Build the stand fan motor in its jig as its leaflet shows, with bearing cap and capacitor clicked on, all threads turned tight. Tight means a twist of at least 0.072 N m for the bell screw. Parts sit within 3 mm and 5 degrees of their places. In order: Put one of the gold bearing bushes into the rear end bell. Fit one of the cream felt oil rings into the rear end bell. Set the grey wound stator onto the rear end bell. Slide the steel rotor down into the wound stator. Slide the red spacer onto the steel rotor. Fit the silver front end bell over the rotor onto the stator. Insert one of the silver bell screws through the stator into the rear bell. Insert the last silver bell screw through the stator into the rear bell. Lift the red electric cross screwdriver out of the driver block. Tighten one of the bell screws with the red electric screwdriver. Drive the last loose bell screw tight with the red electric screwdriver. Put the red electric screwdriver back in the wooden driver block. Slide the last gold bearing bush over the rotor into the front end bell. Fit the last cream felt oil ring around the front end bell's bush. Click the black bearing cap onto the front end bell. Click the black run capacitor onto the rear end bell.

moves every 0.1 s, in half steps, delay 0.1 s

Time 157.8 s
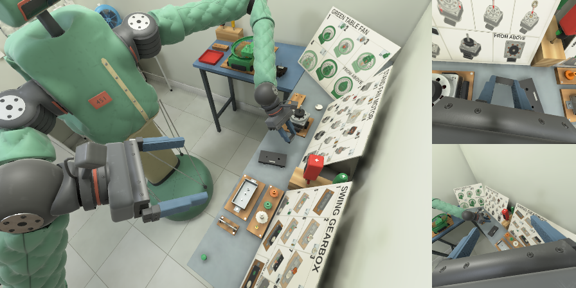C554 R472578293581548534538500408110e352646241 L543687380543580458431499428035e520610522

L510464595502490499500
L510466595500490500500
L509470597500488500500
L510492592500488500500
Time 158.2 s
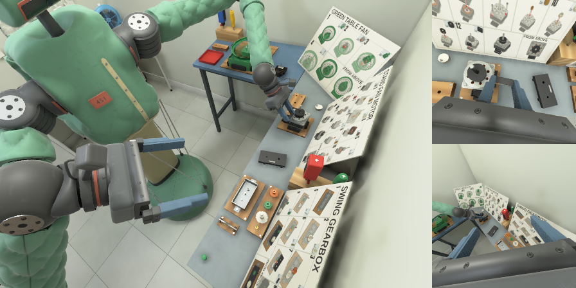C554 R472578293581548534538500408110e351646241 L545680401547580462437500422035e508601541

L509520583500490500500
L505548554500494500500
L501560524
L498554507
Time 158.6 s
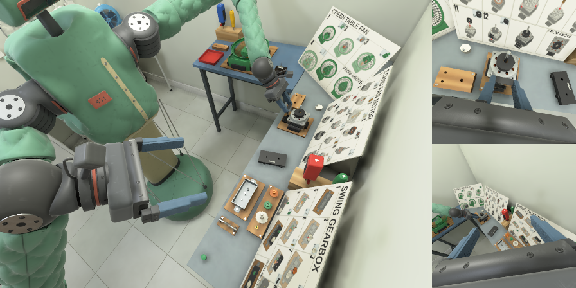C554 R472578293581548534538500408110e351646241 L547686416549580465442499418035e499595551

L498538501
L497526500
L496516501
L496510501
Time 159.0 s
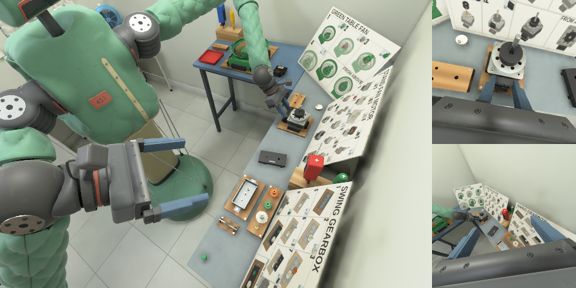C554 R472578293581548534538500408110e351646242 L547695417549580465442500418035e501598549

L497506500
L497504500
L498502501
hold
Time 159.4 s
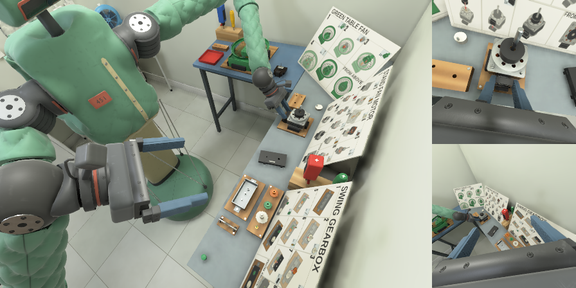C554 R472578293581548534538500408110e351646242 L547697417549580465442500418035e501598549

hold
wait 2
L497498500
L499502498
L499502498
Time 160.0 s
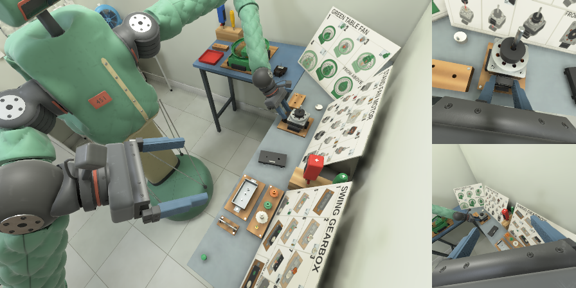C554 R472578293581548534538500408110e351646241 L547698417549580465442500418035e501598549

L497502500
L496504501
L497506500
L497508500
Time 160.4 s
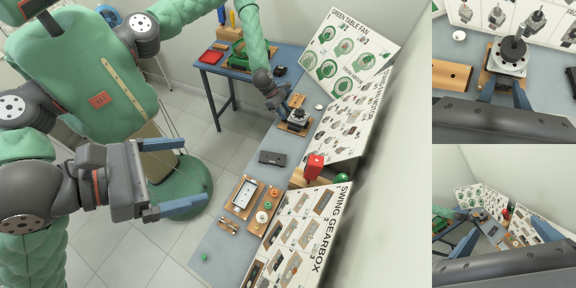C554 R472578293581548534538500408110e351646242 L547699417549580465442500418035e502599548

L497512500
L497516500
L497520500
L497522500
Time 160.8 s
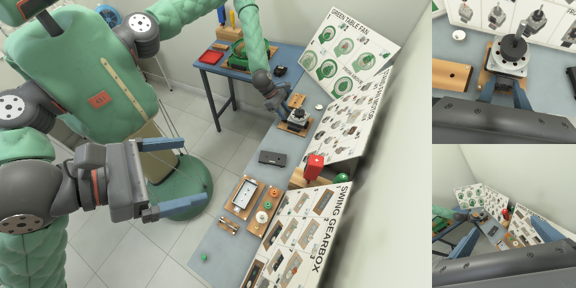C554 R472578293581548534538500408110e352646242 L547699417550579464442500418035e502599548

L498524501
L497518500
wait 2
L497512500
L497504500
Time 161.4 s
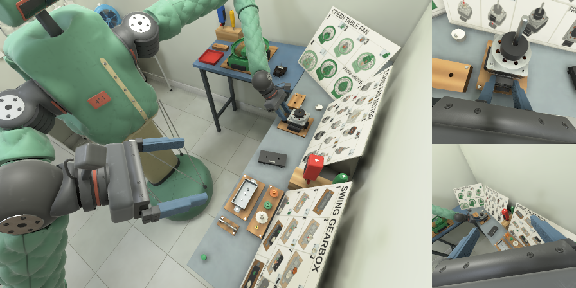C554 R472578293581548534538500408110e352646242 L547700417550579464442500418035e502600547

L497500500
L497494500
hold
hold
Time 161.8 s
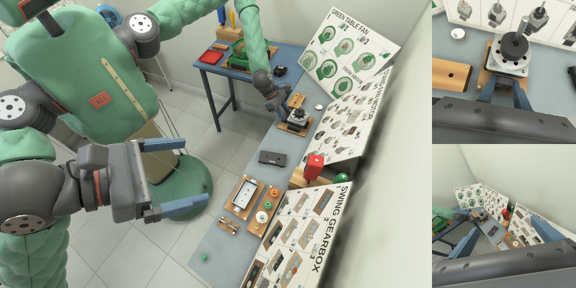C554 R473579293581548534538500408110e352646242 L547700417549580465442500418035e502600548

L497494500500500500513
hold
L497496500
hold
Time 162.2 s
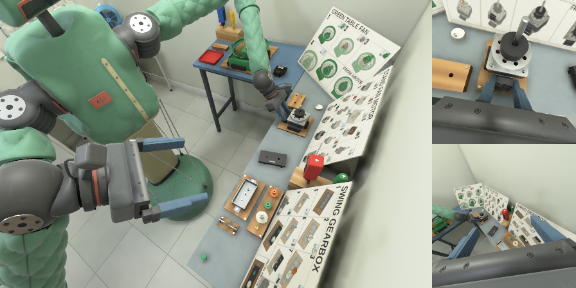C554 R472578293581548534538500408110e351646241 L547700417549580465442500418043e502599547

L495490504
L489476508
L478458514
L464442522
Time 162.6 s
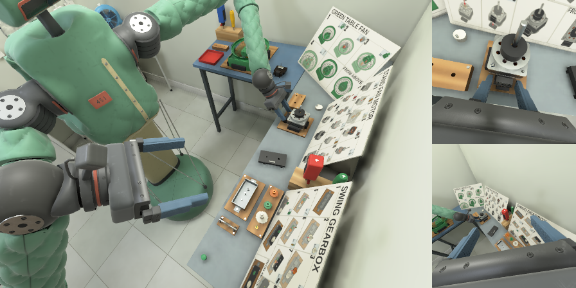C554 R472578293581548534538500408110e351646241 L547699417549580465442500418048e501598549

Re507504502 L455428530e460476537
L455422530e455478540
L459426525
L470444520
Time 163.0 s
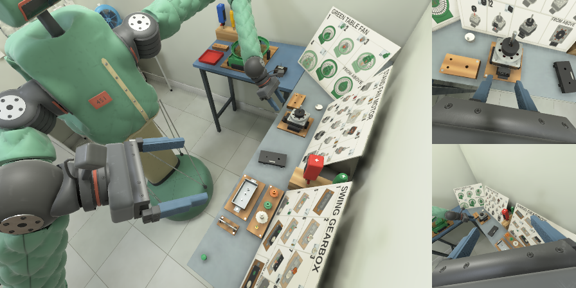C554 R472578293581548534538500408110e351646241 L538684423549580465442500418048e491592558

L479460513
L488470507
L491480504
L492486503
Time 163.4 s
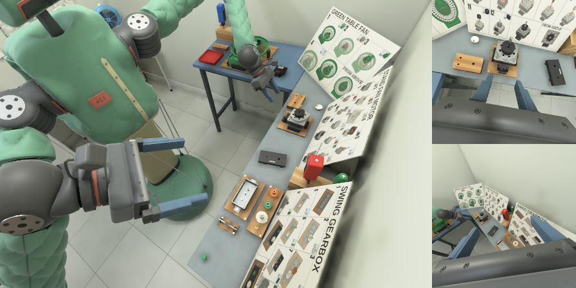C554 R472578293581548534538500408110e352646242 L534674426549580465442500418048e485588562

L494490502
hold
hold
hold
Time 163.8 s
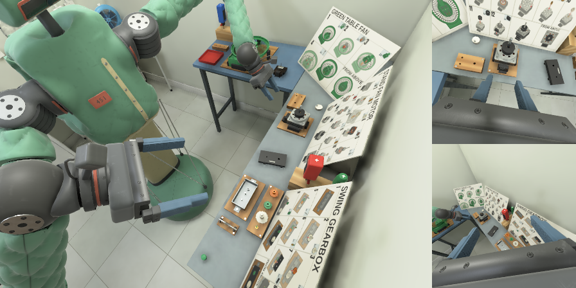C554 R472578293581548534538500408110e352646242 L533673427549580465442500418048e484588563

hold
hold
hold
hold
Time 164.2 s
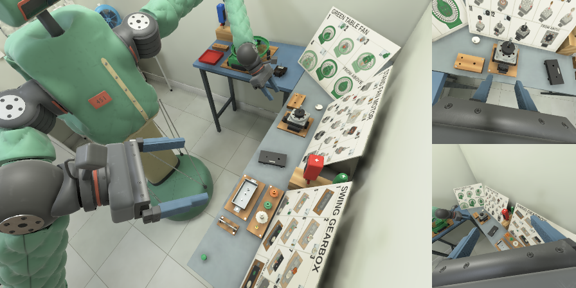C554 R472578293581548534538500408110e352646242 L533673427549580465442500418048e484588563

hold
hold
hold
hold
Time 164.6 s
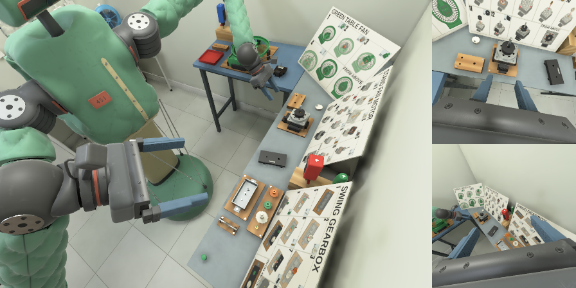C554 R472578293581548534538500408110e352646242 L533673427549580465442500418048e484588563

done
